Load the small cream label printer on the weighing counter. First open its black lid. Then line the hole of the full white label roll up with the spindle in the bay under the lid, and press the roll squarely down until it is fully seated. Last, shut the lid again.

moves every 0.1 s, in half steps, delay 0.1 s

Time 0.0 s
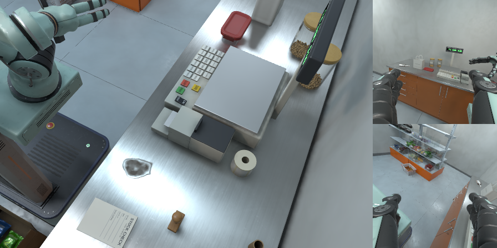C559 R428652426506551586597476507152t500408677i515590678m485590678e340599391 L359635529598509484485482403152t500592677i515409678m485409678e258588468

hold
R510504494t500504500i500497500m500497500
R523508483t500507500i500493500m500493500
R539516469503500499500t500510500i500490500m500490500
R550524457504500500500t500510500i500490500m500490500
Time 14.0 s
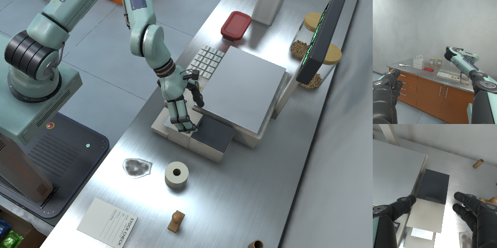C559 R519700376552581473469488406087t500445676i515554678m485554678e454635478 L359635529598509484486482403152t500592677i515409678m485409678e258588468

hold
R505506498t500502500i500498500m500498500
R512514495t500506500i500494500m500495500
R514524494m500492500
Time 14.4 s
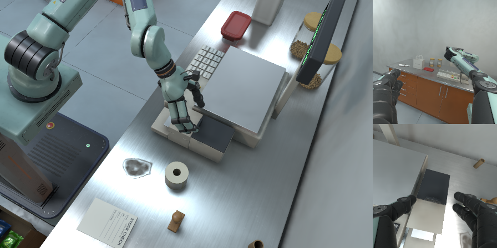C559 R521702375552581473470488405083t500447676i515552678m485553678e455636477 L359635529598509484485482403152t500592677i515409678m485409678e258588468

R514528494t500505500i500495500m500495500e520524497
R512528495t500505500i500495500m500495500
R509524496t500505500i500495500m500495500
R506518497t500505500i500495500m500495500
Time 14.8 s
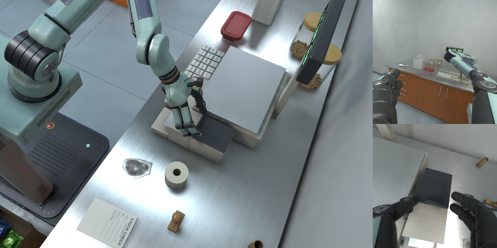C559 R523707374552581473470488405070t500453676i515546678m485546678e459640476 L359635529598509484485482403152t500592677i515409678m485409678e258588468

R504512497t500505500i500495500m500495500
Rt500501500i500500501m500499500
R500502500t500504500i500497500m500497500
Rt500508499i500494499m500493499
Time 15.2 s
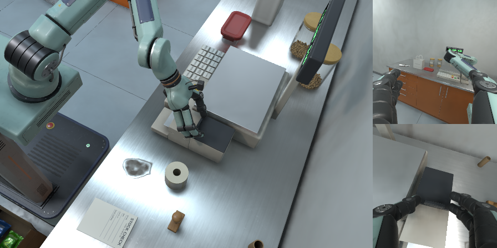C559 R524709374552581473470488405063t500457676i515543678m485542678e460641476 L359635529598509484485482403152t500592677i515409678m485409678e258588468

Rt500509499i500492499m500492499
Rt500511498i500490499m500490499
Rt500510498i500491499m500491499
Rt500497501i500500501m500500501
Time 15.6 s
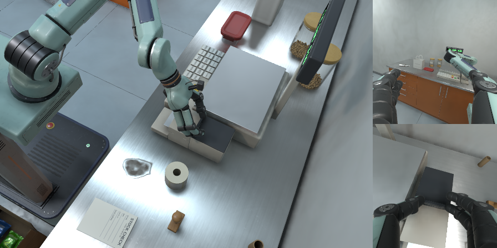C559 R524709374552581473470488405044t500466675i515532677m485534677e460641476 L359635529598509484485482403152t500592677i515409678m485409678e258588468

Ri500500501
Rt500499501m500500501
Rt500506499i500496499m500496499
Rt500511498i500493499m500492498
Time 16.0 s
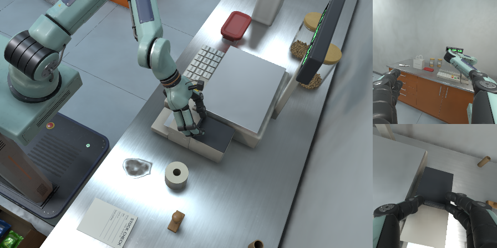C559 R524709374552581473470488405046t500465676i515532678m485534678e460641476 L359635529598509484485482403152t500592677i515409678m485409678e258588468

Rt500512497i500492498m500491498
hold
R498496499t500511497i500495499m500489498
R501488498
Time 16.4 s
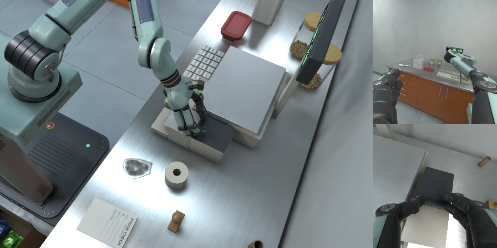C559 R524709374552581473470488405039t500467676i515524676m485533678e460641476 L359635529598509484486482403152t500592677i515409678m485409678e258588468

R502478496
R506468494t500511497
R508464493
R512460490
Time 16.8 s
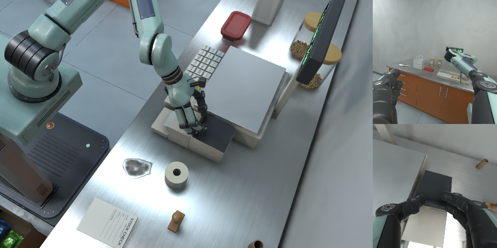C559 R525703373552581473469488405038t500467676i515522676m485533678e459638475 L359635529598509484485482403152t500592677i515409678m485409678e258588468

R514464491
R514470491
R508480493t500505499m500495499
Rt500499500m500499500
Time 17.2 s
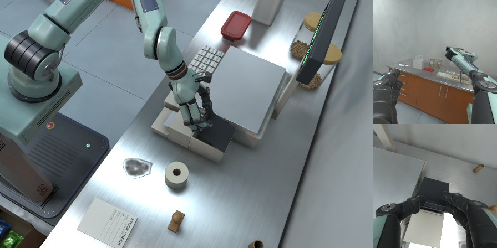C559 R528697372552581473469488406038t500467676i515522676m485533678e459635473 L359635529598509484485482403152t500592677i515409678m485409678e258588468

Ri500501500m500501500
hold
Rt500500499i500502500m500502500
Ri500502500
Rt500496500i500506500m500505500
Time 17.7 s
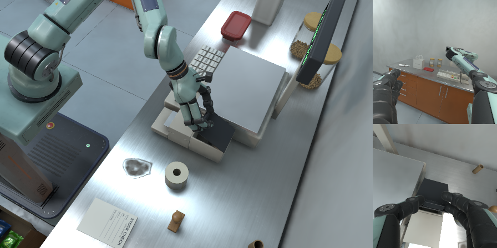C559 R528697372552581473469488406043t500464676i515524676m485535678e459635473 L359635529598509484485482403152t500592677i515409678m485409678e258588468

Rt500493501i500513502m500506500
Rt500492501i500513502m500504500
Rt500497501m500501500
Rt500501500i500505501
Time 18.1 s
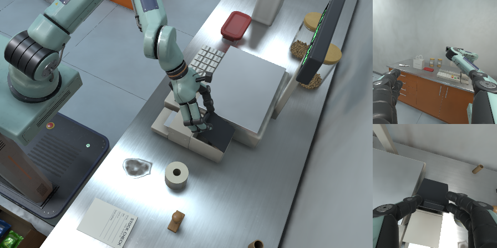C559 R528697372552581473469488406058t500457677i515537678m485540678e459635473 L359635529598509484485482403152t500592677i515409678m485409678e258588468

Rt500502500
R491496504501502498500t500498500i500505500m500503500
R472492510505508496500
R459500510506510497500e483500518
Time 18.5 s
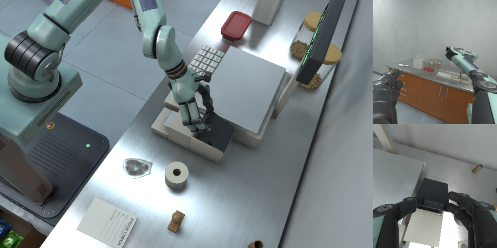C559 R525696372553581473467490406062t500457677i515541678m485541678e457634474 L359635529598509484485482403152t500592677i515409678m485409678e258588468

R455520503t500496500i500504500m500504500
R467538494t500497500i500503500m500503500
R482546483t500495500i500505500m500505500
R502528479
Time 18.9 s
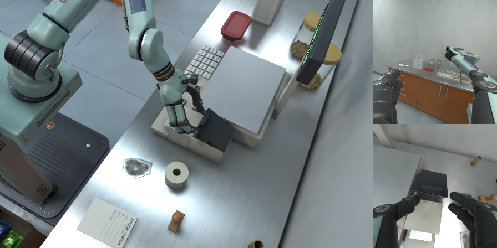C559 R518703372552581473465492407069t500453677i515545678m485545678e457636475 L359635529598509484485482403152t500592677i515409678m485409678e258588468

R524498477
R536470479499500497500
R539452478
R541446479497500496500
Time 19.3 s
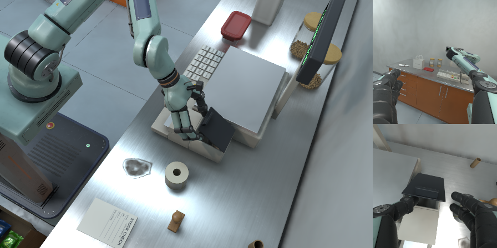C559 R525698367553580473465492407074t500451677i515547678m485547678e461634470 L359635529598509484485482403152t500592677i515409678m485409678e258588468

R546450477497500496500e517496477
R550460475497500496500e522502476
R551468473498500495500e522502471
R548476474
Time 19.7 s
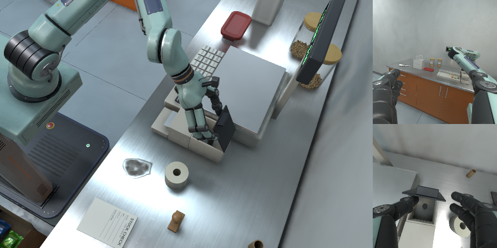C559 R535689362555579472464491407074t500451677i515547678m485547678e465633464 L359635529598509484485482403152t500592677i515409678m485409678e258588468

R545484476
R538490480497500496500t500500499
R532496483
R522498489
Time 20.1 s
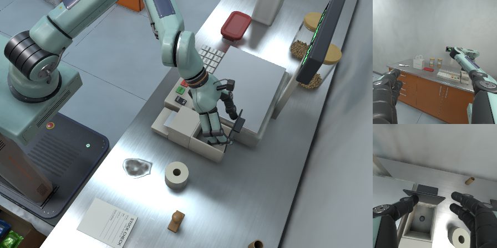C559 R543687357556577471464491407074t500451676i515548678m485547678e469634459 L359635529598509484485482403152t500592677i515409678m485409678e258588468

R515500492499500497500
R509500496
hold
Rt500500501
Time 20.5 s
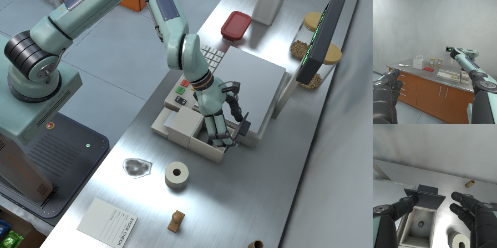C559 R546687356557577471464491407074t500451676i515548678m485547678e470635458 L359635529598509484485482403152t500592677i515409678m485409678e258588468

hold
hold
R489502499t500496500i500504500m500504500
R478508495t500492500i500507500m500507500
R457518486t500490500i500510500m500510500e496496503
